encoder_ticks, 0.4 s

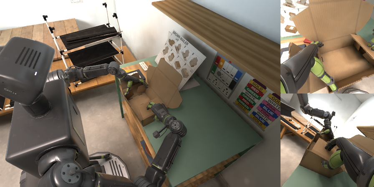R joints 42 16 -39 80 100 -69 -65, 464 53 875, -7 56 -82, -9 82 57, 46, tips 15 16 124, 24 77 125, 6 78 125, -10 40 66, -21 39 60. L joints 9 55 -11 118 58 -63 49, 452 252 857, 1 -51 -86, -99 -13 7, 96, tips 15 35 107, 21 -129 108, 7 -131 108, -14 -132 104, -31 -125 84. Torso joints 376. Base. Camera 206 -403 1611, 26 62 -74, 92 -39 -1
2529,2232,1600,2961,3190,1258,1309,46,15,16,124,24,77,125,6,78,125,-10,40,66,-21,39,60,2155,2679,1923,3395,2708,1335,2610,96,15,35,107,21,-129,108,7,-131,108,-14,-132,104,-31,-125,84,376,0,0,2048

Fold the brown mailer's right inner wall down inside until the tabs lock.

2530,2231,1599,2959,3189,1258,1308,46,15,16,125,24,77,125,7,78,125,-10,40,66,-21,39,60,2120,2702,1933,3408,2756,1338,2583,96,15,35,107,21,-129,107,2,-129,109,-12,-128,107,-30,-125,83,376,0,0,2048
